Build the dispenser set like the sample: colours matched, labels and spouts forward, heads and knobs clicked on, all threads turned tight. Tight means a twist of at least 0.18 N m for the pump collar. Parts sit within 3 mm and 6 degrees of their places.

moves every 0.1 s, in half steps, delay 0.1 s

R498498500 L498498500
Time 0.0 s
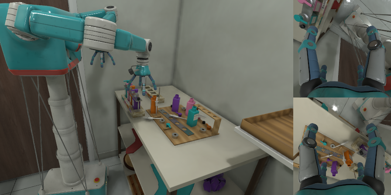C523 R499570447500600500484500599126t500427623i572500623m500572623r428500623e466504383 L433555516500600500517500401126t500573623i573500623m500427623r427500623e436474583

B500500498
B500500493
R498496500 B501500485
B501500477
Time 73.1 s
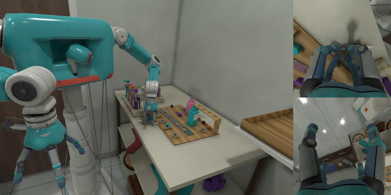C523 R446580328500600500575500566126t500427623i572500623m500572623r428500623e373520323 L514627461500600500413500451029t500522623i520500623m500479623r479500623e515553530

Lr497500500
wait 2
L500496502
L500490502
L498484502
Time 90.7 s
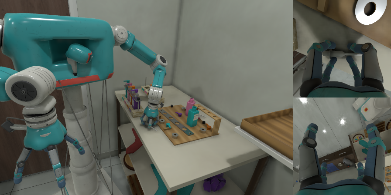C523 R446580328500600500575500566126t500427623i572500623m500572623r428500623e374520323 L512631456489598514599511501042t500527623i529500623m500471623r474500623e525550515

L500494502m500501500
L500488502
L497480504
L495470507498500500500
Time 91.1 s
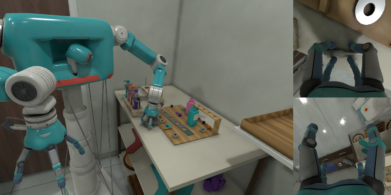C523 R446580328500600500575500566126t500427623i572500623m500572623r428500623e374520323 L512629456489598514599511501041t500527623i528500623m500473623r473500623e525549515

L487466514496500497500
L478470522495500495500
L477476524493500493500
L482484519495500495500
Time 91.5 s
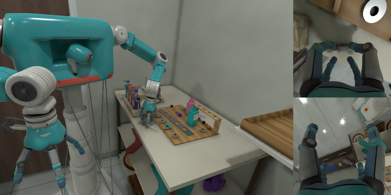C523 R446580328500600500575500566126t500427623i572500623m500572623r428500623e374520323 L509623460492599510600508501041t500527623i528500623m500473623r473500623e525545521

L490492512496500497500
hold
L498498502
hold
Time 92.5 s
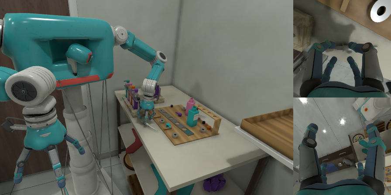C523 R446580328500600500575500566126t500427623i572500623m500572623r428500623e374520323 L507624460494599509600506503041t500527623i528500623m500473623r473500623e524546522

L494526499
L496524501
L498518502
L498508502
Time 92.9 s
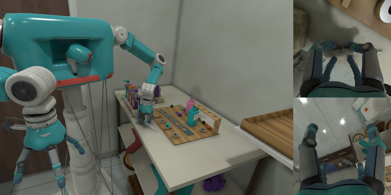C523 R446580328500600500575500566126t500427623i572500623m500572623r428500623e374520323 L506630460495599509600505505041t500527623i528500623m500473623r473500623e522550521

L500502502
hold
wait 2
Lt500494500i495500500m500504500r505500500
hold
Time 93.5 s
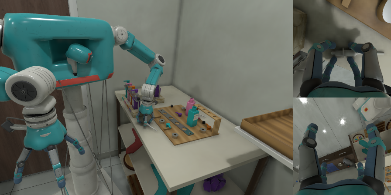C523 R446580328500600500575500566126t500427623i572500623m500572623r428500623e374520323 L506630460495599509600505505041t500527623i528500623m500473623r473500623e522550521

Lt500494500i495500500m500504500
Lt500494500i495500500m500505500r505500500
Lt500494500i495500500m500505500r505500500
Lt500494500i495500500r505500500
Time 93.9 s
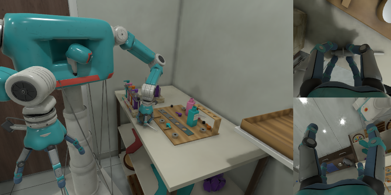C523 R446580328500600500575500566126t500427623i572500623m500572623r428500623e374520323 L506630460495599509600505505029t500520624i522500623m500477623r478500623e522550521

Lt500494500i495500500m500505500r505500500
Lt500499499i495500500m500505500r501500500
Lt500500499i495500500m500505500
Li494500500m500500499r500500499
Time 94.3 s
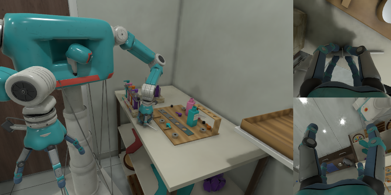C523 R446580328500600500575500566126t500427623i572500623m500572623r428500623e374520323 L506630460495599509600505505021t500517624i517500623m500482623r480500624e522550521

Li494500500m500499500
Lt500495498i495500497m500506497r507500497
Lt500491496i491500494m500513495r513500495
Lt500488494i487500491m500518491r518500492
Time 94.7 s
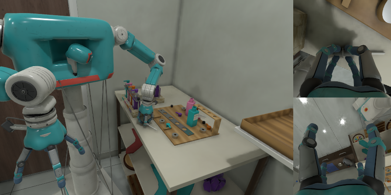C523 R446580328500600500575500566126t500427623i572500623m500572623r428500623e374520323 L506630460495599509600505505020t500516623i514500624m500482623r481500623e522550521

L498492500t500490495m500516493r516500493
L498484500
L504468499500496500500m500514493
L511452494500490502500i488500494e509484508
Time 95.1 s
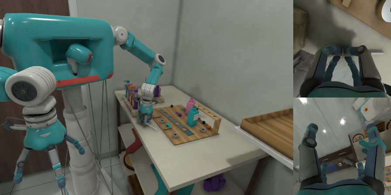C523 R446580328500600500575500566126t500427623i572500623m500572623r428500623e374520323 L506628460495599509600505506017t500515623i513500622m500484623r482500623e523548522

L530444483499476504500
L552442471501458506500
L568442460503444507500
L578444453503436509500
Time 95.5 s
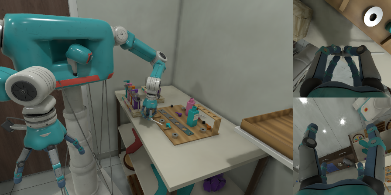C523 R446580328500600500575500566126t500427623i572500623m500572623r428500623e374520323 L514616455490599507595508530017t500515623i513500622m500484623r482500623e527544520

L580448452503434509500
L579450455501434506500
L570454464500434502500
L555460477500436498500
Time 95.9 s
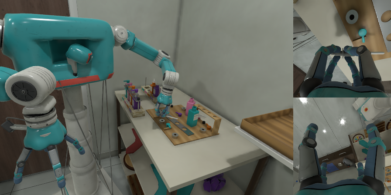C523 R446580328500600500575500566126t500427623i572500623m500572623r428500623e373520323 L532606445483599501568511572017t500515623i513500622m500484623r482500623e530541514

L545468490501436492500
L537472499500436488500
L532474502501434486500
L532476502503434486500
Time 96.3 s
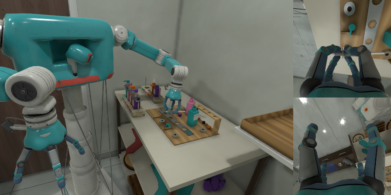C523 R446580328500600500575500566126t500427623i572500623m500572623r428500623e373520323 L541599442491599495526507596017t500515623i513500622m500484623r482500623e531540515

L534476502503434486500
L533476500501436486500
L533474500499436484500
L534472502497438483500
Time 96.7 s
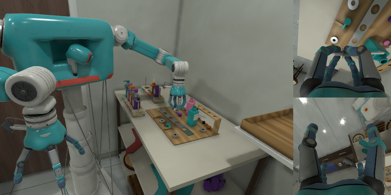C523 R446580328500600500575500566126t500427623i572500623m500572623r428500623e374520323 L549594442506600495478506597017t500515623i513500622m500484623r482500623e531539515

L537468507490440478500
L543464510483446470500m499514493
L544460514478450463500m499514493
L544458514475452461500m499514493
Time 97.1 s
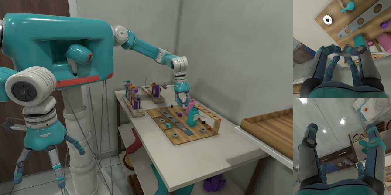C523 R446580328500600500575500566126t500427623i572500623m500572623r428500623e374520323 L559587443528596493442523578017t500515623i513500622m500484623r482500623e530538519

L546458515473454458500m499514493
L547458513475454459500m499514493
L547460513475454461500m499514493
L548460513473454458500m498514493
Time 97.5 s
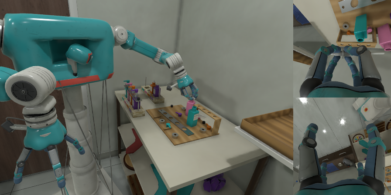C523 R446580328500600500575500566126t500427623i572500623m500572623r428500623e374520323 L570578446560580492432556548017t500515623i513500622m500484623r482500623e528540522

L546460515473454458500m498514493
L543462520473456458500m498514493
L533470530469458460500m498514493
L518482548465462459500m498514493
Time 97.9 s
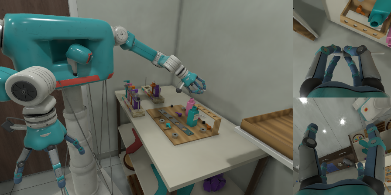C523 R446580328500600500575500566126t500427623i572500623m500572623r428500623e374520323 L581570450583556502444582511017t500515623i513500622m500484623r482500623e525547520

L507490564463464459500m498514493
L496496577459466460500m498514493
L493500582457468460500m498514493e448528550
L493500584457468458500m498514493e447526543
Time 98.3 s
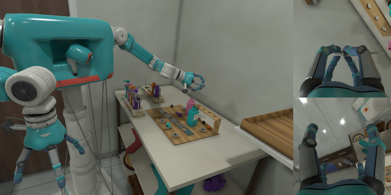C523 R446580328500600500575500566126t500427623i572500623m500572623r428500623e374520323 L582568464594530513474593473017t500515623i513500622m500484623r482500623e515554529

L493500584457468458500m498515493e447528533
L493502582457468458500m498515493e451530524
L495508570462472463500m498515493e457530513
L494516554470480472500m498515493e467526504
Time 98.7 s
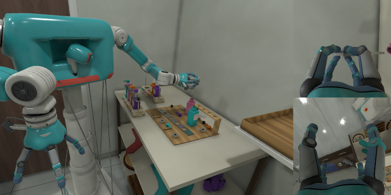C523 R446580328500600500575500566126t500427623i572500623m500572623r428500623e374520323 L581568482595506529512581443017t500515623i513500622m500485623r482500623e504560535

L496520534481488482500m498515492e478518500
L499520516491494492500m498515492
L499512504m498515492
L500504500500498500500m498514492
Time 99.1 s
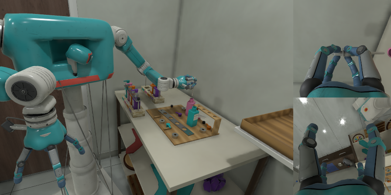C523 R446580328500600500575500566126t500427623i572500623m500572623r428500623e374520323 L580573489593499536526572435017t500515623i513500622m500485623r482500623e501563535

Lm498514492
Lm498514493
Lm498514493
L500500502m498514493
L502508502497500504500m498515493
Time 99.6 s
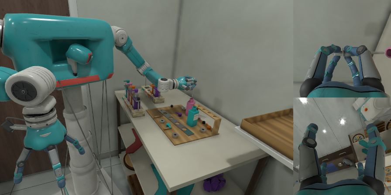C523 R446580328500600500575500566126t500427623i572500623m500572623r428500623e374520323 L580573489593499537526572436017t500515623i513500622m500485622r482500623e501563534

L503520505497500506500m498515493
L503534505497500504500m498515493
L502546502498500502500m498515492
L500556500m498515492e492512488
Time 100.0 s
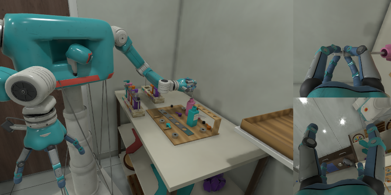C523 R446580328500600500575500566126t500427623i572500623m500572623r428500623e374520323 L581579489593502537524571434017t500515623i513500622m500485623r482500623e499565533

L498558500m498515492
L500550502m498515493
L500540502m498515493
L500528502500500502500m498515492
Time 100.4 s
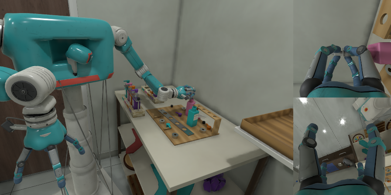C523 R446580328500600500575500566126t500427623i572500623m500572623r428500623e373520323 L581591489593502537524571434017t500515623i513500622m500485623r482500623e497568530

L498520502m498515492
L498514500m497515492
L500506500m497515492
Lm497515492
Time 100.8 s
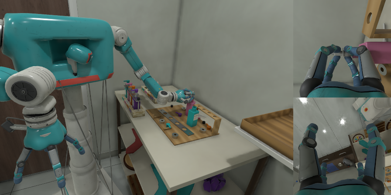C523 R446580328500600500575500566126t500427623i572500623m500572623r428500623e374520323 L581596489593503537524571434017t500515623i513500622m500485623r482500623e497569528

L500498502m497515492
Li489500494m497515492
Lm497515492
Lt500495498i494500498m499508497r508500497
Lt500499500i499500500m500501500r501500500
Lt500502500i501500500m500499500r499500500
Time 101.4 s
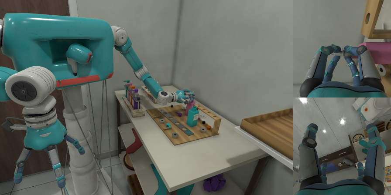C523 R446580328500600500575500566126t500427623i572500623m500572623r428500623e374520323 L581596489593503537524571434018t500516623i514500623m500484623r482500623e497569528

Lt500503500i503500500m500498500r497500500
Lt500504499i504500499m500497499r497500499
Lt500508500i510500500m500492500r492500500
L494496499t500510500i514500500m500488500r490500500
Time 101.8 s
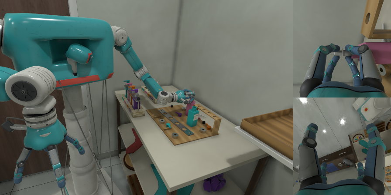C523 R446580328500600500575500566126t500427623i572500623m500572623r428500623e374520323 L581596489593503537524571434026t500520623i518500622m500481623r478500623e497569528

L486492497t500507500i510500500m500491500r494500500
L477482494t500504500i506500500m500495500
L465466490m500499500e496496513
L467442490
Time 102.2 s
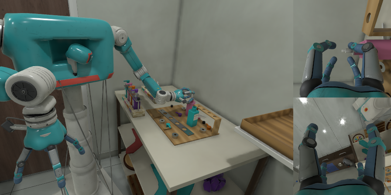C523 R446580328500600500575500566126t500427623i572500623m500572623r428500623e374520323 L576592488593503537523571434042t500528623i528500623m500472623r472500623e496569530

L479418494500502502500
L490416500496506511500
L497432504491510525500e513464539
L503454505489516539500e517456542
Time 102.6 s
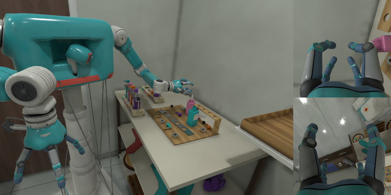C523 R446580328500600500575500566126t500427623i572500623m500572623r428500623e374520323 L573577487593514533513571431042t500528623i528500623m500472623r472500623e497564537

L507478505486524552500e512450545
L508490503485526560500e514446543
L506494503487526561500e520444536
L508496503491526561500
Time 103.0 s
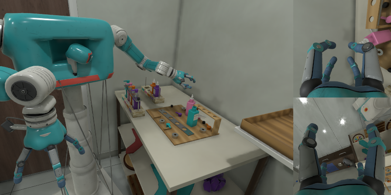C523 R446580328500600500575500566126t500427623i572500623m500572623r428500623e374520323 L575575488582555514472560425042t500528623i528500623m500472623r472500623e501552546

L509498504495526562500
L509500504497524562500
L509504504499524563500
L510506502503526564500
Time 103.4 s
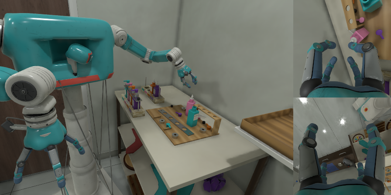C523 R446580328500600500575500566126t500427623i572500623m500572623r428500623e374520323 L577576489549587500436536433042t500528623i528500623m500472623r472500623e509541547

L510508502507528564500
L512512502508532556500
L512516502508540546500
L509520504509550530500
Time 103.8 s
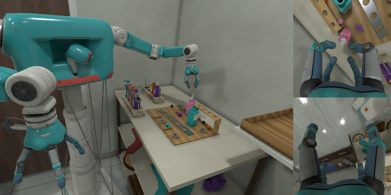C523 R446580328500600500575500566126t500427623i572500623m500572623r428500623e373520323 L578579489508600498412506453042t500528623i528500623m500472623r472500623e521534538

L511526506508558514500
L511530506503562505500
L511532506502564500500
L507528505500556498500
